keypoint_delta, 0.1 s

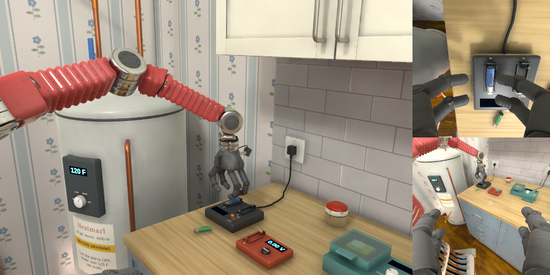R -134 186 235, 23 40 89, 96 3 -26, 126, tips 18 -74 147, 18 74 147, -18 74 147, -18 -74 147. L 68 460 1003, 1 100 0, 59 -1 -80, 40, tips 18 29 133, 18 -26 131, -18 -26 130, -18 30 133. Camera 519, 0 27 96, 100 1 0

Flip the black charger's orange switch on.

R500500500 L500490494511499480504502518t500509505i500489508m500489508r500508505
